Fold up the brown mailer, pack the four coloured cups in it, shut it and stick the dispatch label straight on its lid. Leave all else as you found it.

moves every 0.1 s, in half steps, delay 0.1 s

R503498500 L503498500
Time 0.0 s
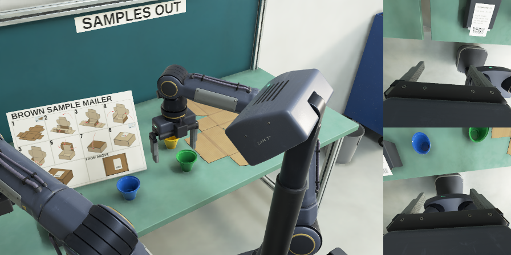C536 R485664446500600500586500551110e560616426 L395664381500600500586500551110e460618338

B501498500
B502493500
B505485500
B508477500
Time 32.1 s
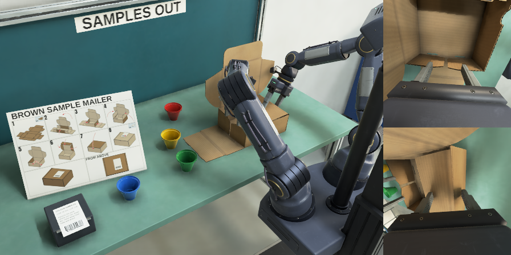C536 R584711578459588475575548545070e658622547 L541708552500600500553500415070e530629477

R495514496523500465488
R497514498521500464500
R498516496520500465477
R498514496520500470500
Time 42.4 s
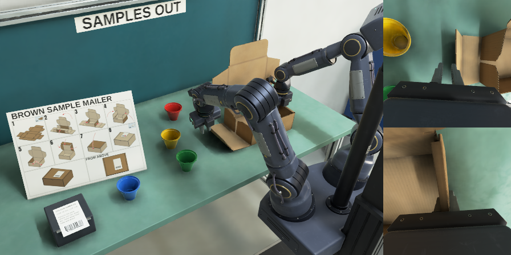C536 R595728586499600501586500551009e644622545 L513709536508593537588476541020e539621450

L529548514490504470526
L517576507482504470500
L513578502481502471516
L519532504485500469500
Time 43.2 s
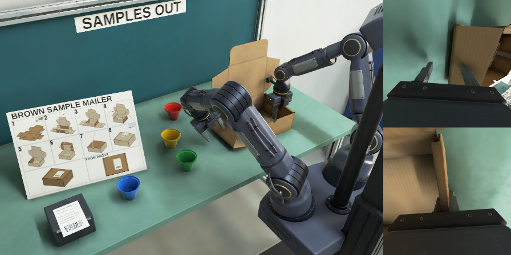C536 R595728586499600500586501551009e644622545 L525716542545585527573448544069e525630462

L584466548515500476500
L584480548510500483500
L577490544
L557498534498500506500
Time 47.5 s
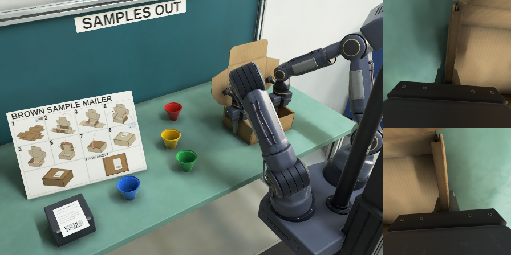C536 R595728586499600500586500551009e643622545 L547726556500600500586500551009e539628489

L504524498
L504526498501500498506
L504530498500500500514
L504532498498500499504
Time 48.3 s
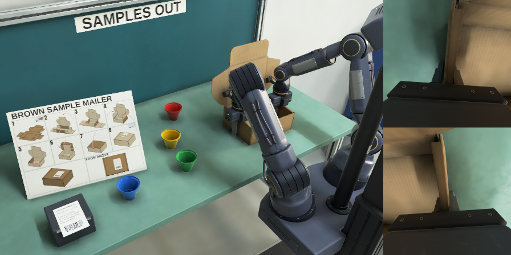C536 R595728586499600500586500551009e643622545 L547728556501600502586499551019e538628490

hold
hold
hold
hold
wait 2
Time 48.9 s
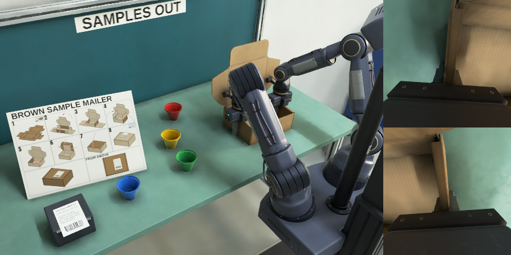C536 R595728586500600500586500551009e643623545 L548728556501600502586499551015e538628490

hold
R500502497499500502526 L501514496497500500520
R500500497 L501500496
R500498497 L502498497
R500492497 L502492497
R501472498 L501466498
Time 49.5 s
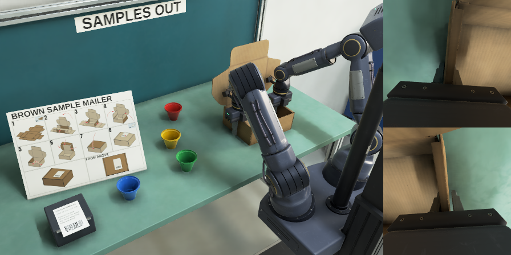C536 R595728586499600500586501551021e644622544 L547728556501600500586499551015e539628489

R502444497 L501434498
R502416497 L501402498
R501400498 L498386496500500500540
R503390500500496500500 L482380487502498501540
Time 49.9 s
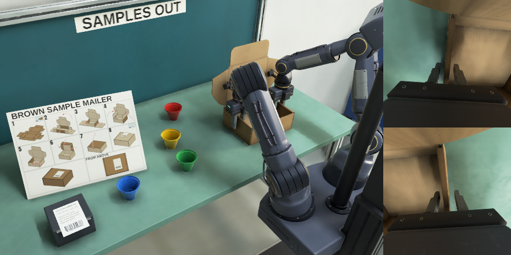C536 R595717585499600500586501551035e648620541 L548716556500600500586499551035e540625484

R508392503500488500505 L460396473503496502540
R520422507501468498500 L425434453505494504540
R531460512501448498500 L398476436506492505531
R537488517501438498500 L385496431506490505500
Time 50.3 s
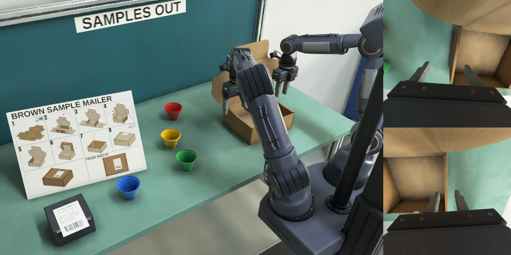C536 R596698586498600500582501557036e656618538 L542696553499600502585499553084e542621472

R540498517500436500500 L383500437507488507500
R541504518500434500500 L377500462509488509500
R540504517500434500500 L376500497509488509500
R537504517501436498500 L391500544509488509500
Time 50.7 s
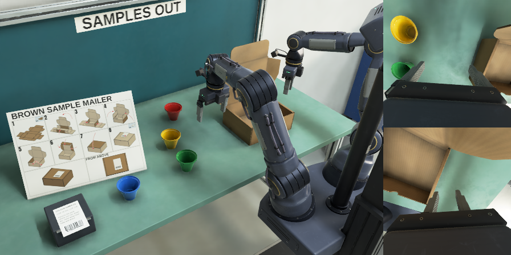C536 R605695590499600500545501589040e662618539 L514694539494599508580500560108e541620461

R537502517501438498500 L409500585509488509500
R540502517500436500500 L426500609509490509500
R540502517500436500500 L437500617509490509500
R540502517502436501500 L448498623509490509500e467562610
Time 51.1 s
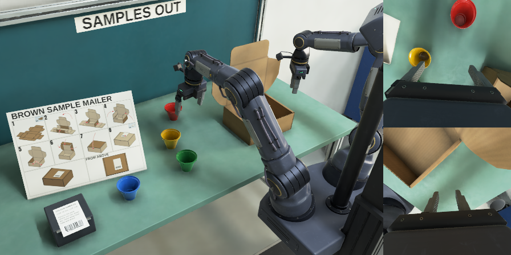C536 R612696593500600500506500600040e666618539 L495694551489599513575500566108e533626476

R538502515501438498500 L455502623509490509500
R534502515501446498500 L466520601507492507500
R526500512500458500500 L475532571
R516500505500476500500 L489526536503498502500
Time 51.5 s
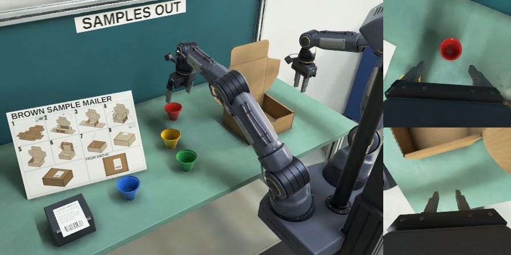C536 R620696597500600500458500591040e670619539 L483696578482597517570500571108e528639497

L498510513
hold
hold
L496520502
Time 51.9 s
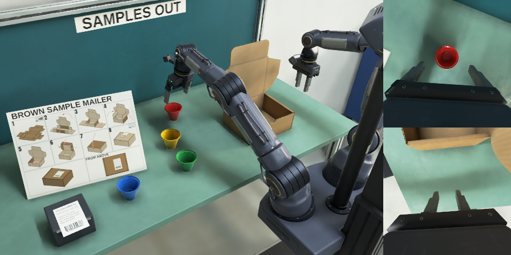C536 R622696598500600500448500586040e671619539 L482699582481597518570500572108e528643501

L491542506500500500491
L487562508
L487566511500500500479
L490558510
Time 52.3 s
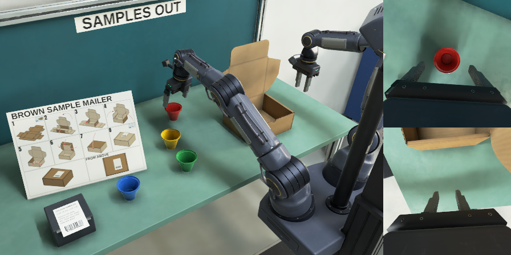C536 R622697598500600500449500586040e671619539 L480705583481597518570500572108e526646503

L493546507
L496524502502500501500
hold
hold
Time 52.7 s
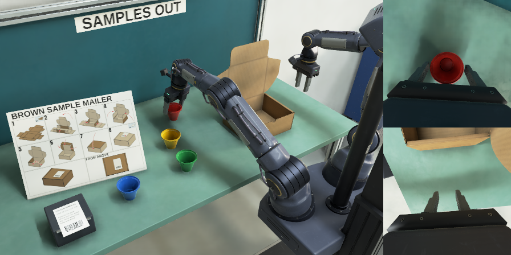C536 R622697598500600500449500586040e671619539 L478717586482597517570500572087e524650506

L501496498500500500485
hold
hold
hold
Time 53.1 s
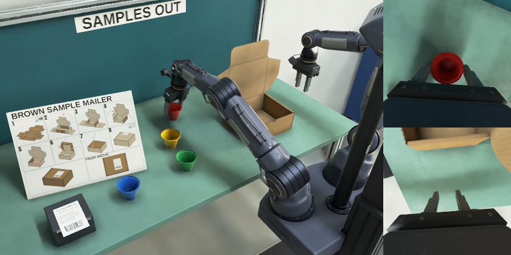C536 R622697598500600500449500586040e671619539 L478717585481597518570500572078e524650505

hold
L501494498
L501486498
L504462498
L506434495
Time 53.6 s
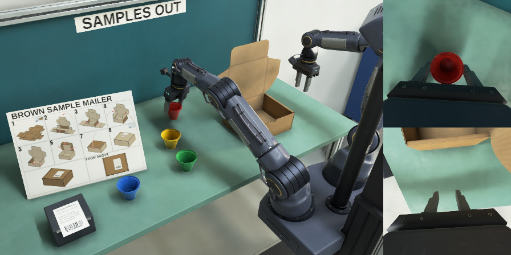C536 R622697598500600500449500586040e671619539 L478715585481597518570500572077e524649505

L510406490
L512396487
L511402488
L510420490
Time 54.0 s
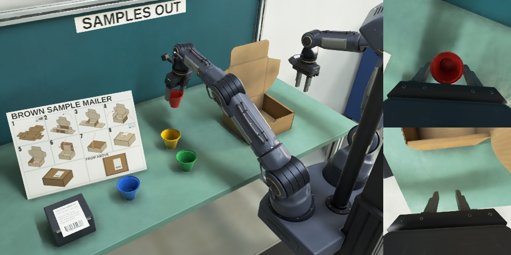C536 R622697598500600500449500586040e671619539 L480696584481597518570500572077e527645504

L507450493
L504482495
hold
hold
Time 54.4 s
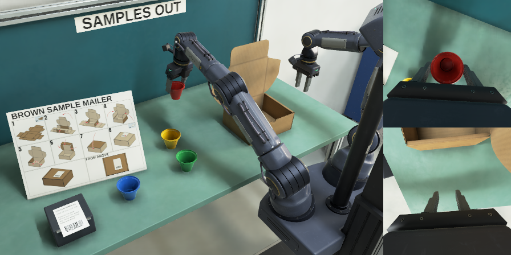C536 R622697598500600500449500586040e671619539 L481688583481597518570500572077e529644504

hold
hold
hold
L500500497
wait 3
L509458487500498500500
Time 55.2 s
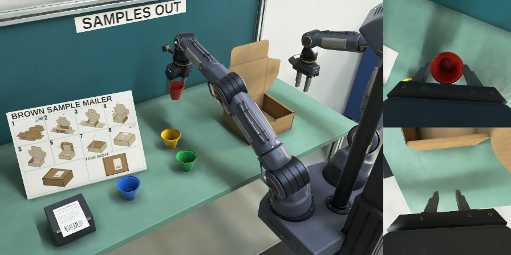C536 R622697598500600500449500586040e671619539 L481688583481597518570500572077e529644504

L520416472500496500500
L535394451502494501500
L547408435500494500500
L555438421
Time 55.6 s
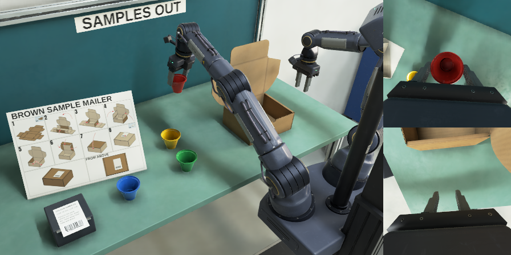C536 R622697598500600500449500586040e671619539 L483677579481597518568500573077e532639501

L558482416498496499500
L564510408498494499500
L568528403
L576546402501496498500
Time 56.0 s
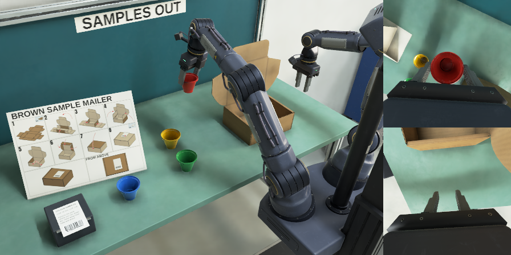C536 R622697598500600500449500586040e670619539 L496668561480596517565500576077e538625480

L586556416501494498500
L599558448498492499500
L610550498498494499500
L614538543498494499500
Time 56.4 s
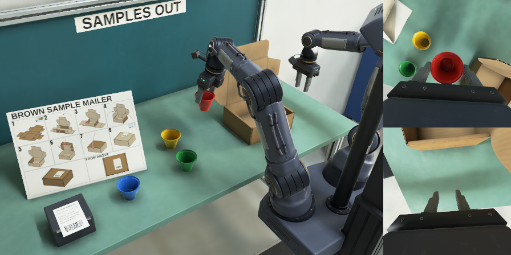C536 R622696598500600500449500586040e670619539 L513679545479596517562500579077e545619459

L608524573498494499500
L604516588e501510590
L603514592500496500500
L595522587501494498500
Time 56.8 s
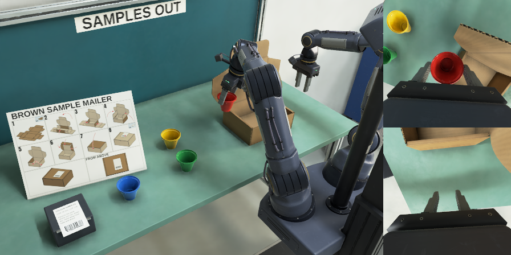C536 R622697598500600500449500586040e670619539 L536685558479597515559501581077e546619471

L587536578
L564558561503498500500
L530582534
L503594512
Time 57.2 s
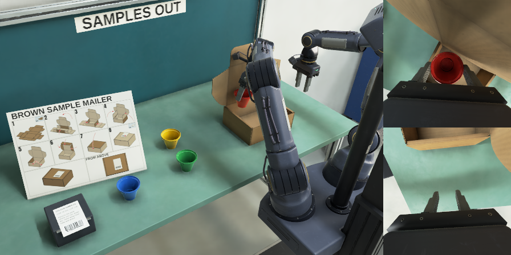C536 R622697598500600500449500586040e670619539 L553693574479597514556500583077e551623490

L493588503500500500500
L494574501
L497556500
L500536497501500498514
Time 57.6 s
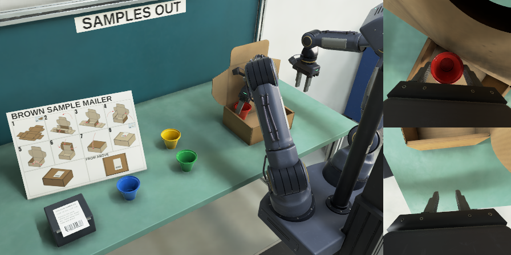C536 R622697598500600500449500586040e670619539 L554711577478597514556501583077e551627497

L500518497500500500511
L500504497
hold
hold
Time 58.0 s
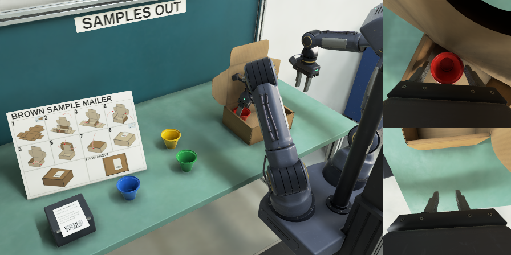C536 R622697598500600500449500586040e670619539 L554716577478597514556500583085e551628498

hold
hold
hold
L504468495
L505434494501500498520
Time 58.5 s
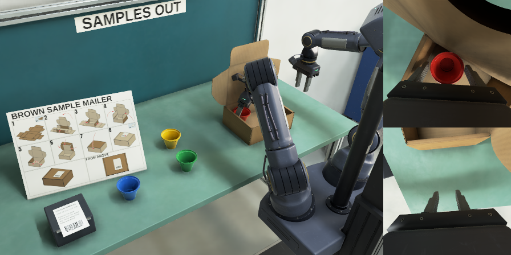C536 R622697598500600500449500586040e670619539 L554716577478597514556501583088e551628498

L502404487501502498500
L490396476500508500500
L452424458500518500500
L412462441500528500500
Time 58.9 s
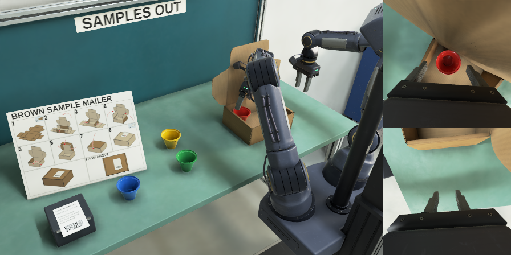C536 R622697598500600500449500586040e670619539 L553699574479597515558500582103e551624491

L389490432500534500500
L384496428500538500500
L386498429500538500500
L386498429499536502500
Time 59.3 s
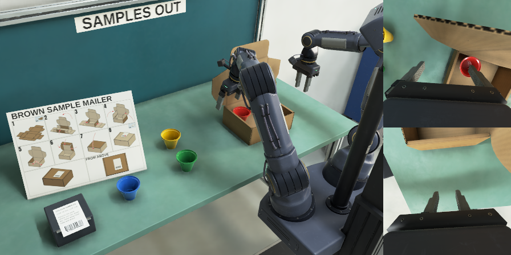C536 R622697598500600500449500586040e670619539 L533695562483597520575499566108e543621473

L387500431499536502500
L386500429499538502500
L388498429500538500500
L390498430500536500500
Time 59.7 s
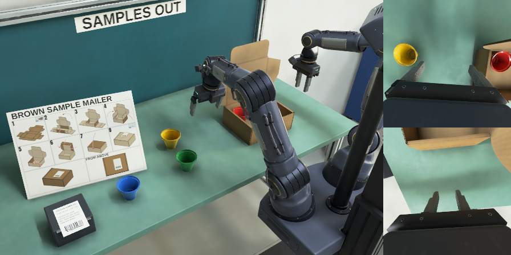C536 R622697598500600500449500586040e670619539 L509695547489597523590500544108e540621461

L387498431500536500500
L389502434499536502500
L415518453499528502500
L444532474500518503500
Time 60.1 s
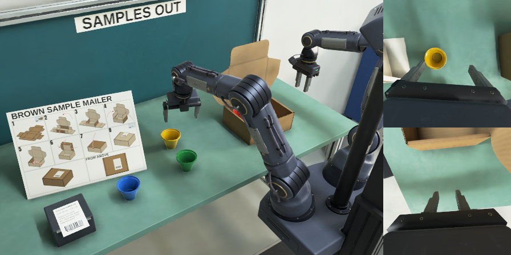C536 R622697598500600500449500586040e670619539 L485695533496597525598499519108e535623458

L475526490500510500500
hold
L501498498
hold
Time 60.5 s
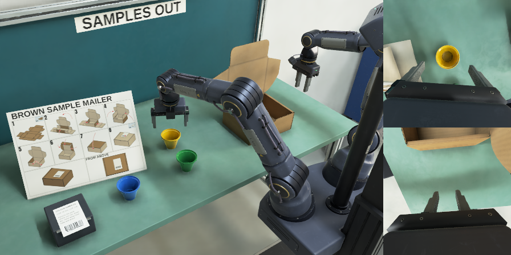C536 R622697598500600500449500586040e670619539 L477699530498597526599499510108e531625459

hold
hold
hold
L503498500
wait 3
L503520507
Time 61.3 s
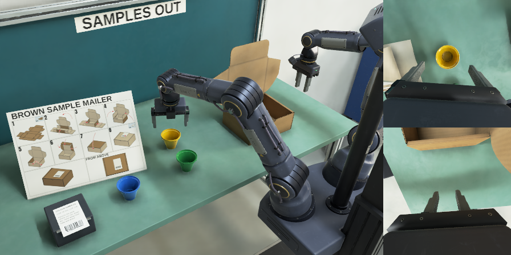C536 R622697598500600500449500586040e670619539 L478699530498597526599499510108e531625459

L504542515502500501491
L501562518e474516516
L500566517500500500479
L499558514
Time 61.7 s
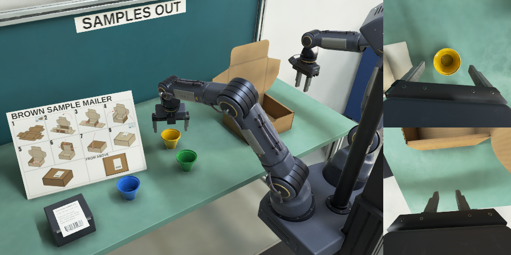C536 R622697598500600500449500586040e670619539 L478709533498597526599500510102e529627461

L502546511
L501524506
hold
hold
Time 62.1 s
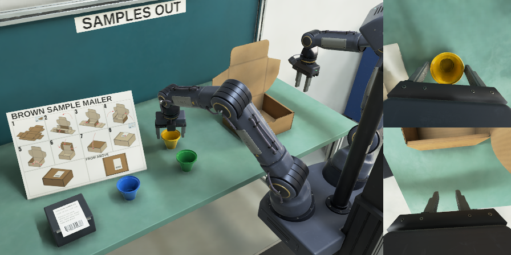C536 R622697598500600500449500586040e670619539 L477717535498597526599500510087e525630464

L501498498500500500485
hold
hold
hold
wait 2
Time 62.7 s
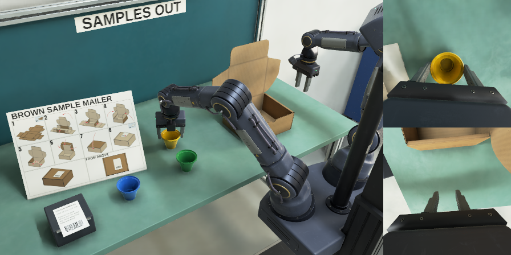C536 R622697598500600500449500586040e670619539 L477717535498597526599499510078e525630464

hold
L503494500
L501486498
L502460497
L502434494
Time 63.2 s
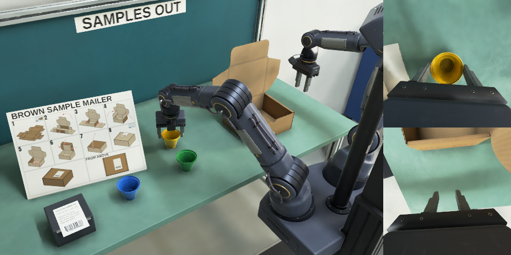C536 R622697598500600500449500586040e670619539 L477716535498597526599500510077e525629464

L503408490
L503396485
L505398484
L503420485
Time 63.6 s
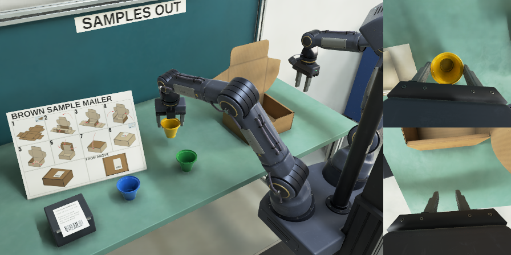C536 R622697598500600500449500586040e670619539 L478699533498597526599500510077e530626461

L501450491
L502482497
hold
hold
